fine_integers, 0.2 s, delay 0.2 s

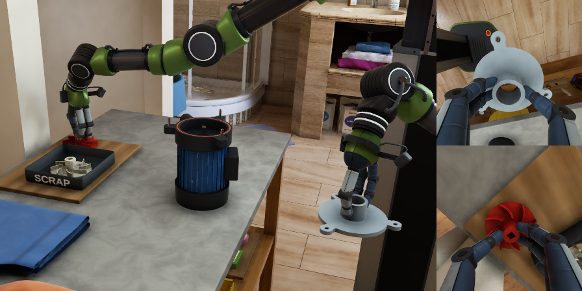R 200 -914 49, 0 0 -100, 37 93 0, 19, tips 0 -17 145, 12 19 147, -12 19 146. L 333 -89 124, 0 0 -100, 99 -16 0, 38, tips 0 28 145, 12 -27 146, -12 -27 146. Base. Camera 1212 70 588, -82 -43 -38, -48 88 4
19976,-91393,4913,5876,30854,42,1924,0,-1735,14507,1152,1900,14683,-1151,1897,14629,33293,-8850,12359,-23949,-20320,-11,3755,0,2782,14493,1151,-2676,14609,-1152,-2691,14604,0,0,0

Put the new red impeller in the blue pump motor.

22909,-89731,11935,5334,30962,33,293,0,237,13693,1152,459,14101,-1152,310,14076,33299,-8849,12413,-23952,-20323,-6,2266,0,-95,13446,1152,-57,13644,-1151,34,13546,2,2,0
